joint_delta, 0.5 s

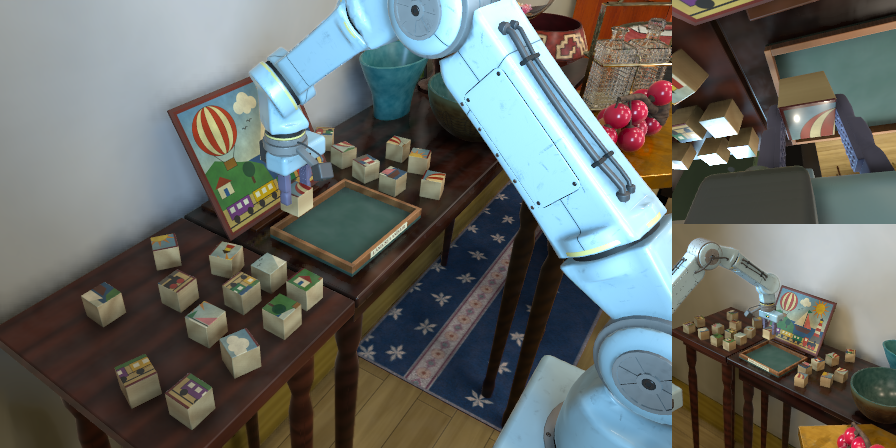R joints 8 43 -3 85 -14 62 -27, 632 -106 91, -1 0 -100, -2 -100 0, 38. Torso joints 540. Base. Camera 104 513 595, 47 -68 -57, -82 -58 1

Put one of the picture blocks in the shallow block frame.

R500517501502508477508490 B500500500
